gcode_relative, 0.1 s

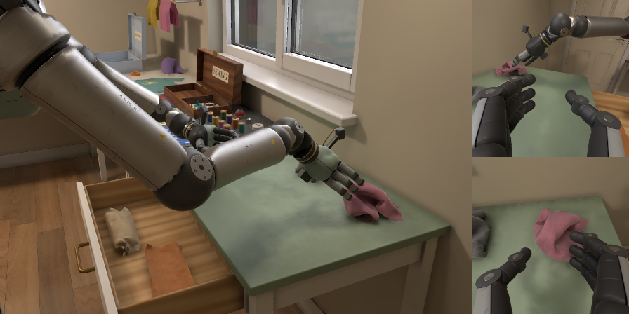R 774 -117 842, 74 0 -67, 0 -100 -1, 58, tips 0 -39 145, 23 37 146, 0 37 146, -23 38 146. L 559 134 877, 26 -96 -5, -97 -26 1, 46, tips 0 32 144, 23 -31 146, 0 -31 146, -23 -31 146. Base. Camera 130 -896 1327, 37 84 -39, 91 -41 -1

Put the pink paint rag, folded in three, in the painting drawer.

T1 G91 G1 X7.1 Y1.1 Z-6.3 A0.0 B0.0 C0.0 S58.9
T1 M100 (ring) 0.0 0.2 1.0
T2 G91 G1 X0.0 Y0.0 Z0.0 A0.0 B0.0 C0.0 S46.2
